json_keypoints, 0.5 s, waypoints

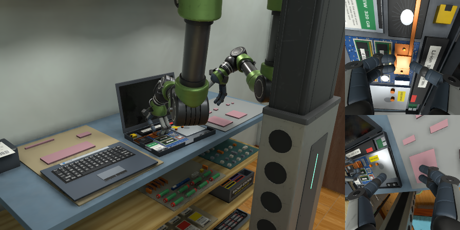R 411 -313 970, 19 25 -95, -24 -92 -30, 70, tips 0 -44 146, 12 43 147, -12 43 147. L 483 -35 866, -1 2 -100, 100 -8 -1, 26, tips 0 22 128, 12 -21 130, -12 -21 131. Base. Camera -419 865 1441, 63 -69 -36, -74 -68 2
{"right": {"points": [387.9, -343.1, 1083.5, 421.8, -271.1, 983.1, 400.5, -354.0, 956.5], "thumb": [0.0, -43.7, 145.5], "index": [11.5, 43.0, 147.0], "middle": [-11.5, 43.0, 146.8]}, "left": {"points": [484.5, -37.7, 985.9, 506.2, -36.6, 865.7, 460.6, -33.0, 866.2], "thumb": [0.0, 22.0, 128.5], "index": [11.5, -20.8, 130.5], "middle": [-11.5, -20.8, 130.6]}, "base": [0.0, 0.0, 0.000]}

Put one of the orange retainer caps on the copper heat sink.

{"right": {"points": [387.9, -343.1, 1083.5, 421.8, -270.9, 983.2, 400.3, -354.2, 956.4], "thumb": [0.0, -44.0, 145.5], "index": [11.5, 43.4, 147.0], "middle": [-11.5, 43.4, 146.9]}, "left": {"points": [484.5, -38.2, 991.0, 508.4, -37.4, 870.7, 458.6, -33.4, 871.3], "thumb": [0.0, 24.2, 129.4], "index": [11.5, -22.8, 130.5], "middle": [-11.5, -22.8, 130.6]}}
